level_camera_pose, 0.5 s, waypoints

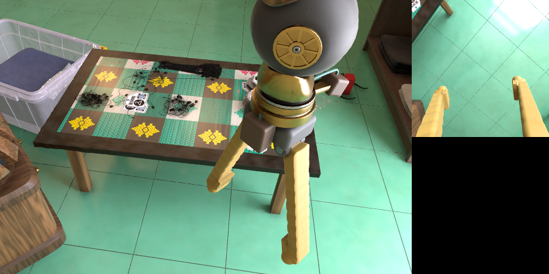R 95 474 305, 0 100 0, 66 0 -75, 140. Camera 737, 3 71 71, 100 -4 0
R524618326500600500566500425140

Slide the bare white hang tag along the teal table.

R528629351500600500579500439078
